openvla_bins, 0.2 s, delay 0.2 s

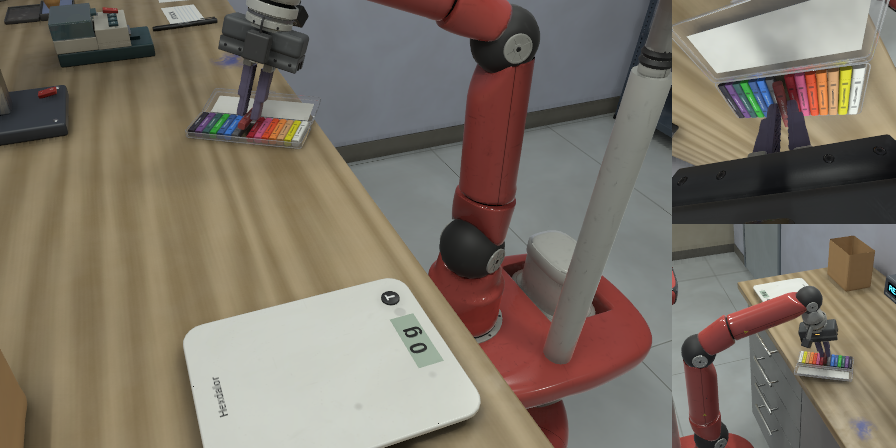R -124 -167 843, -27 86 44, 95 32 -3, 10. Camera 1312, 0 -80 -60

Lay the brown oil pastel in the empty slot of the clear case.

128 129 129 126 134 120 18
